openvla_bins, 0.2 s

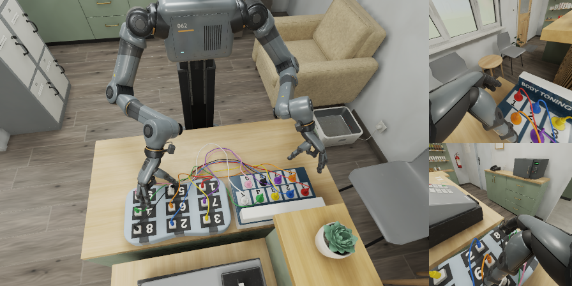R -185 173 802, 38 78 50, -78 57 -28, 96, tips 17 -12 122, 29 104 124, 6 106 125, -13 40 67. L 351 77 897, -26 82 51, -93 -36 11, 96, tips 17 12 122, 29 -106 123, 6 -107 125, -13 -40 66. Base. Camera 945, 3 -54 -84

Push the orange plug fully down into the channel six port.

130 127 129 129 126 128 231 128 137 129 127 122 129 128 122 128 128 128 128 128 128 128 130 129 128 252 128 124 129 127 132 129 128 133 128 128 128 128 128 128 128
